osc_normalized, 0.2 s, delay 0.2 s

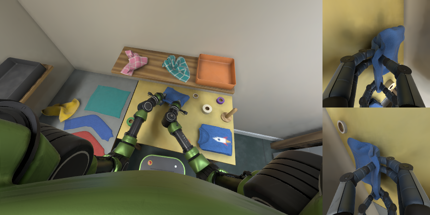R 530 -54 70, 52 -15 -84, -79 27 -54, 2, tips 0 -8 142, 12 11 146, -12 11 145. L 576 53 70, 48 -29 -83, 69 -47 56, 1, tips 0 9 145, 12 -10 146, -12 -8 147. Base. Camera 96 9 876, 45 6 -89, 13 -99 0

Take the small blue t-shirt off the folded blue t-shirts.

[-0.053, 0.028, -0.053, 0.033, 0.074, 0.002, 1.00, 0.000, 0.000, 0.000, 0.000, 0.000, 0.000, 0.000, 0.000, 0.000, -0.053, 0.023, -0.049, 0.027, 0.060, -0.001, 1.00, 0.000, 0.000, 0.000, 0.000, 0.000, 0.000, 0.000, 0.000, 0.000, 0.000, 0.000, 0.000]
